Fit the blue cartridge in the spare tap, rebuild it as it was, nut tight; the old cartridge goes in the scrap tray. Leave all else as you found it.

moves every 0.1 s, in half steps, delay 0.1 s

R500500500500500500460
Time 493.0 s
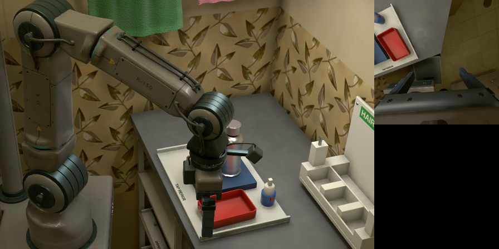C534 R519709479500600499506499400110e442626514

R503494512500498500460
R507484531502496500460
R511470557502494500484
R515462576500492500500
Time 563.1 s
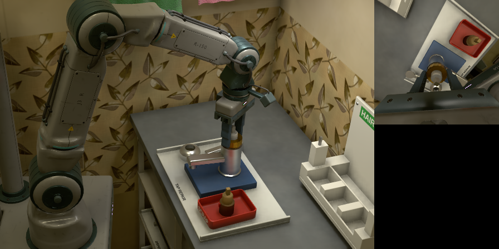C534 R538720558500600500444500417048e464630524

R502500498498620500500
R502500498498620500500
R500500498498622500500
R500500498498604500500
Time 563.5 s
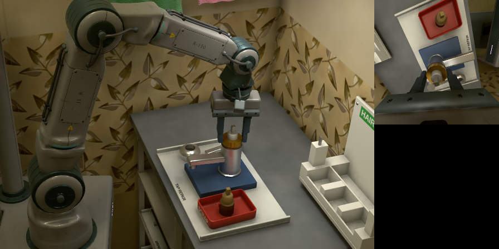C534 R538721558500600501400500502048e463630525

R500500498498558500500
hold
hold
R500500498500500502510
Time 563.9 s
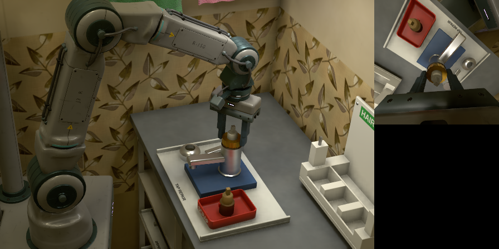C534 R539721558501600500412500548048e463630526

hold
hold
hold
R500500500500496500500
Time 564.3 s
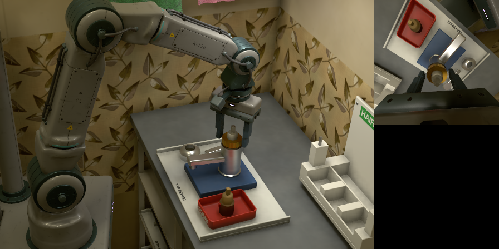C534 R539721558500600501412500548058e463630526

R500500500500460500500
R500500500500412500500
R500500500500386500500
R500500500500380500500
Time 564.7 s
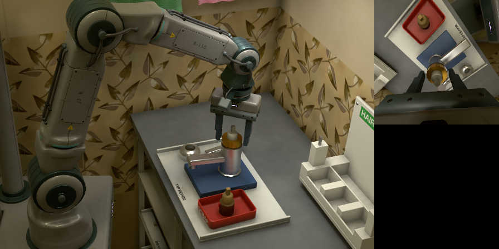C534 R539721558500600500404500530058e463630526

R500500500502378500500
R500500500502378500500
R500500500502378500500
R500498500500378500500e505500487
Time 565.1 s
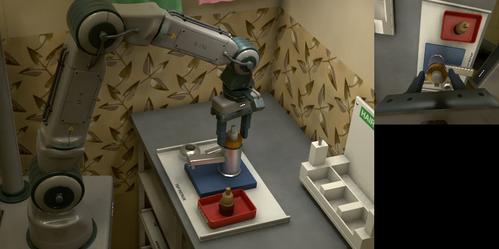C534 R539721558500600500423500436058e464630524

R500500500500378500500
R500500498500380500500
R498500500502380500500
R500500500502378500500
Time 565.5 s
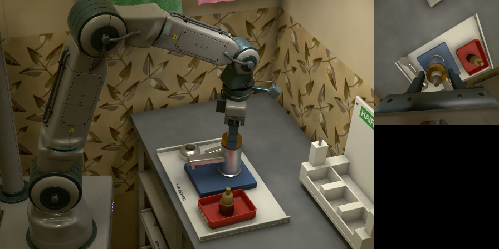C534 R539721558500600500502500400058e465630522

R500500500500378500500
R500500500500378500500
R500500500500378500500
R500500498502378500500
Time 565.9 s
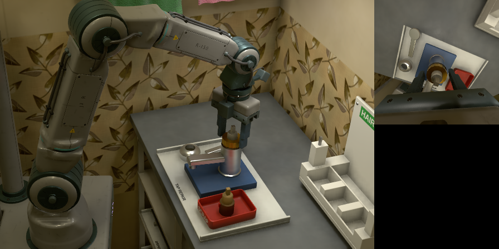C534 R538721558500600500580500439058e465630521

R500500500502380500500
R500500500500380500500
R500500500500378500500
R500500500502378500500
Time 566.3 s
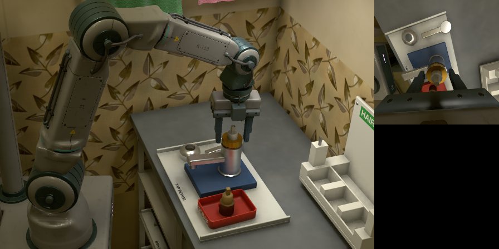C534 R538721558500600500597500524058e466631519

R500498500502378500500
R500500500502382500460
R500500500500418500460
R500500500500466498490
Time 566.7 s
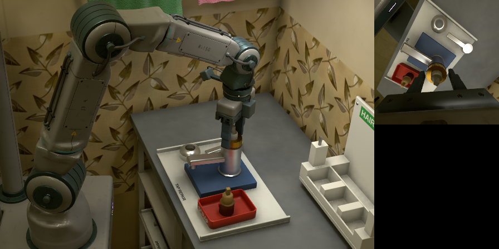C534 R539720558500600500542500591049e467631517

R500500500500494498490
R500500500500504500490
R500500500500540500500
R500500500500588500500
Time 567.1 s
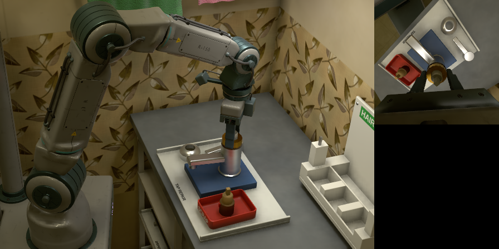C534 R539720558500600500529500596048e467631517

R500500500500614500500
R500500500500620500500
R500500500500622500500
R500500500498622500500
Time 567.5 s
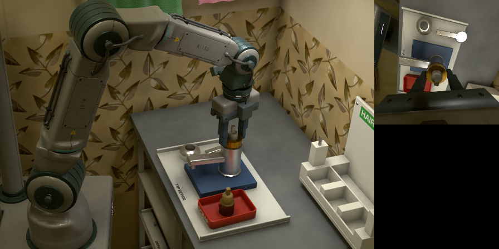C534 R539720558500600500580500560048e466631519

R500500500498622502500
R500500500498622502500
R500500500500622502500
R500500500500622502500
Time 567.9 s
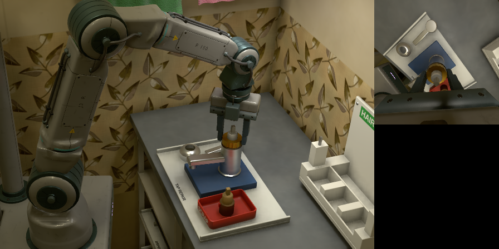C534 R539721558501600500593499464048e465630521

R500500500500622502500
R500500500500622502500
R500500500500622502500
R500500500500622502500
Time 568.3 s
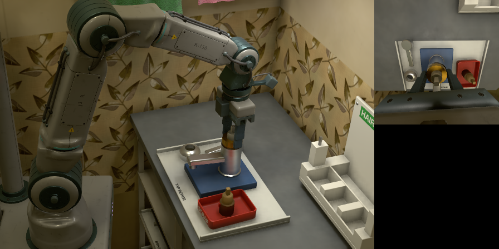C534 R539721558501600500530500405048e464630522

R500500500500622502500
R500500500500622500500
R500500500498622500500
R500500500498620500500
